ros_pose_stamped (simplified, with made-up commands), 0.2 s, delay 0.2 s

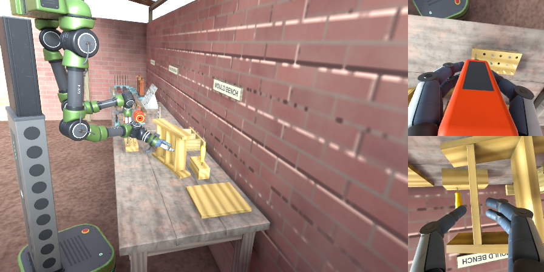R 538 -275 174, 85 -17 -50, 20 98 0, 34, tips 0 -26 145, 12 26 146, -12 25 146. L 503 190 178, 0 0 -100, 38 92 0, 35, tips 0 26 144, 12 -26 146, -12 -26 146. Base. Camera -316 -1448 745, 66 69 -31, 74 -67 8
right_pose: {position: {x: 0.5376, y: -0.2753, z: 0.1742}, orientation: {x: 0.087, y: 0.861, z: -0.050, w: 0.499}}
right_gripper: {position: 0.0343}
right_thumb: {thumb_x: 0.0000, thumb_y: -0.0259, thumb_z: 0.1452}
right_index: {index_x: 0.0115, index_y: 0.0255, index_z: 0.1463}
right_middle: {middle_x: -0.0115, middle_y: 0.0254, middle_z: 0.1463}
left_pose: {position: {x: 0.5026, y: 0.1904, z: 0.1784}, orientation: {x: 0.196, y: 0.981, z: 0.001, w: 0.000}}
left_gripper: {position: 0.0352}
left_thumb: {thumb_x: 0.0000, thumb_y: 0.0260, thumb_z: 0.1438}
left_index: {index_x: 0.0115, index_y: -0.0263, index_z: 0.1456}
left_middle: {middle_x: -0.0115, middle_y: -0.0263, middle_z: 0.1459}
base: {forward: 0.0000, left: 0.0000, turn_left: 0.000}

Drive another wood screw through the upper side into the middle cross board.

right_pose: {position: {x: 0.5384, y: -0.2753, z: 0.1739}, orientation: {x: 0.087, y: 0.861, z: -0.049, w: 0.499}}
right_gripper: {position: 0.0340}
right_thumb: {thumb_x: 0.0000, thumb_y: -0.0264, thumb_z: 0.1451}
right_index: {index_x: 0.0115, index_y: 0.0253, index_z: 0.1463}
right_middle: {middle_x: -0.0115, middle_y: 0.0251, middle_z: 0.1460}
left_pose: {position: {x: 0.5018, y: 0.1905, z: 0.1739}, orientation: {x: 0.196, y: 0.981, z: 0.003, w: -0.004}}
left_gripper: {position: 0.0205}
left_thumb: {thumb_x: 0.0000, thumb_y: -0.0063, thumb_z: 0.1286}
left_index: {index_x: 0.0115, index_y: 0.0003, index_z: 0.1365}
left_middle: {middle_x: -0.0115, middle_y: 0.0004, middle_z: 0.1366}
